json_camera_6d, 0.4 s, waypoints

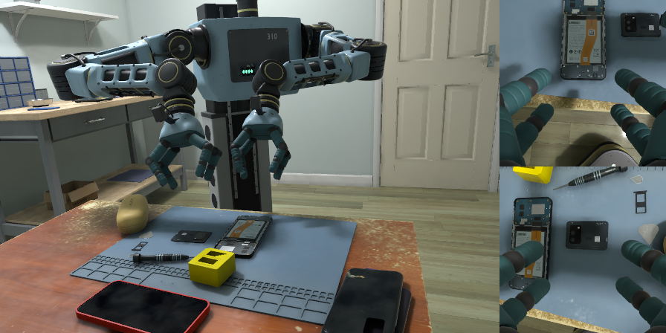R -121 29 716, 14 95 -28, -93 22 28, 60, tips 19 -38 120, 19 38 120, -19 38 120, -19 -38 120. L 18 6 772, -12 92 -36, -96 -1 28, 54, tips 19 35 131, 19 -35 131, -19 -36 131, -19 35 131. Camera 304, -7 -96 -26
{"right": {"position": [-0.121, 0.029, 0.716], "rotation": [-0.329, -0.223, -0.917, -0.934, 0.219, 0.282], "gripper": 0.060, "thumb": [0.019, -0.038, 0.120], "index": [0.019, 0.038, 0.120], "middle": [-0.019, 0.038, 0.120], "ring": [-0.019, -0.038, 0.120]}, "left": {"position": [0.018, 0.006, 0.772], "rotation": [-0.259, -0.381, -0.888, -0.959, -0.011, 0.285], "gripper": 0.054, "thumb": [0.019, 0.035, 0.131], "index": [0.019, -0.035, 0.131], "middle": [-0.019, -0.036, 0.131], "ring": [-0.019, 0.035, 0.131]}}

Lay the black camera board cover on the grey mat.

{"right": {"position": [-0.121, 0.025, 0.718], "rotation": [-0.333, -0.239, -0.912, -0.932, 0.232, 0.280], "gripper": 0.060, "thumb": [0.019, -0.039, 0.120], "index": [0.019, 0.038, 0.120], "middle": [-0.019, 0.038, 0.120], "ring": [-0.019, -0.037, 0.120]}, "left": {"position": [0.018, 0.006, 0.772], "rotation": [-0.258, -0.379, -0.889, -0.959, -0.011, 0.283], "gripper": 0.054, "thumb": [0.019, 0.035, 0.131], "index": [0.019, -0.035, 0.131], "middle": [-0.019, -0.036, 0.131], "ring": [-0.019, 0.035, 0.131]}}
